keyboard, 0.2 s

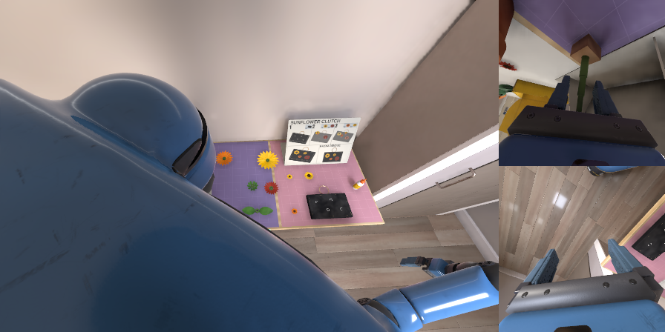R 618 719 -37, 0 100 0, -71 0 71, 94. L -432 861 486, -46 78 -43, 68 0 -73, 45. Base. Head 45 60. Camera 954, 0 87 50, 100 0 0

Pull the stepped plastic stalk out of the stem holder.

L> x40
